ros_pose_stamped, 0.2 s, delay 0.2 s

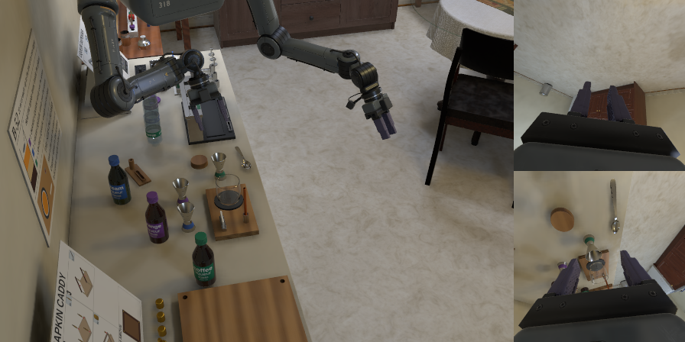R 226 -10 168, 45 6 -89, 23 96 18, 74. L 513 488 104, 58 12 -81, -32 94 -9, 32. Base. Camera 1696 -693 1251, -68 39 -62, 51 86 -3
right_pose: {position: {x: 0.2255, y: -0.0098, z: 0.1679}, orientation: {x: 0.134, y: 0.963, z: 0.063, w: 0.224}}
right_gripper: {position: 0.0743}
left_pose: {position: {x: 0.5132, y: 0.4880, z: 0.1042}, orientation: {x: -0.170, y: 0.936, z: 0.009, w: 0.309}}
left_gripper: {position: 0.0317}
base: {forward: 0.0000, left: 0.0000, turn_left: 0.000}

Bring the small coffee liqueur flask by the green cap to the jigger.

right_pose: {position: {x: 0.2257, y: -0.0097, z: 0.1604}, orientation: {x: 0.134, y: 0.963, z: 0.064, w: 0.224}}
left_pose: {position: {x: 0.5140, y: 0.4883, z: 0.0964}, orientation: {x: -0.169, y: 0.935, z: 0.009, w: 0.310}}
base: {forward: 0.0001, left: 0.0001, turn_left: 0.000}
